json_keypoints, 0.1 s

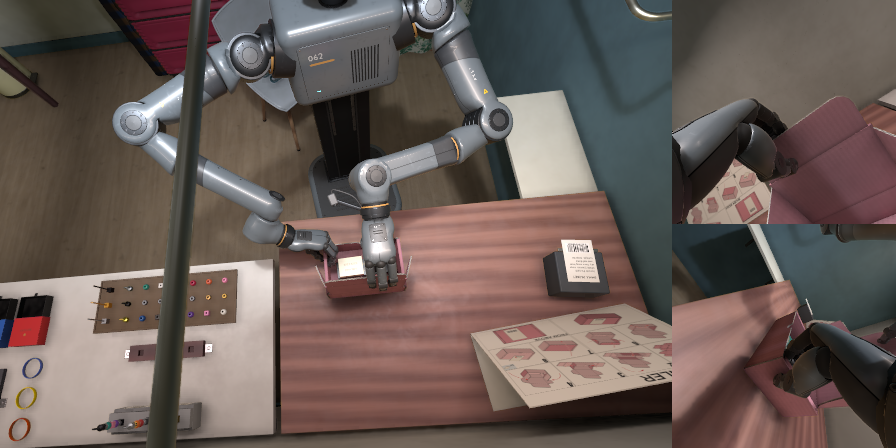R 493 -169 861, 43 16 -89, 3 98 19, 5, tips 17 36 124, 24 57 125, 6 58 125, -13 57 122. L 621 -55 1057, 45 -5 -89, -88 10 -46, 29, tips 17 -22 123, 25 -66 124, 6 -69 124, -14 -67 121. Base. Camera 782 -101 1858, -35 -1 -94, 22 97 -10
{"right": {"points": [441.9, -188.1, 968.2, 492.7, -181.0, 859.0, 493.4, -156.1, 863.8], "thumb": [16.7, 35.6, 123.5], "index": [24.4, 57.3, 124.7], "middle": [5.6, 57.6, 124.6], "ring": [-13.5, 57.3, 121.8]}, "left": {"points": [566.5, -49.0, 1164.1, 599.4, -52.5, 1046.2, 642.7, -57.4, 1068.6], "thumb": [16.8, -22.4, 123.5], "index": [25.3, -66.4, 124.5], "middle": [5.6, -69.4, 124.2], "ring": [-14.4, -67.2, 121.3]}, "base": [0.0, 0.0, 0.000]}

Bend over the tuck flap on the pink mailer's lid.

{"right": {"points": [442.1, -188.0, 968.2, 493.0, -178.3, 859.5, 493.5, -158.7, 863.3], "thumb": [18.7, 56.3, 116.3], "index": [23.3, 47.5, 121.0], "middle": [5.6, 53.1, 122.8], "ring": [-13.5, 52.8, 119.8]}, "left": {"points": [566.3, -48.7, 1164.6, 602.4, -52.6, 1048.3, 639.3, -56.7, 1067.3], "thumb": [16.8, -26.4, 123.5], "index": [24.5, -62.9, 124.4], "middle": [5.6, -65.4, 124.2], "ring": [-13.4, -61.1, 121.3]}}
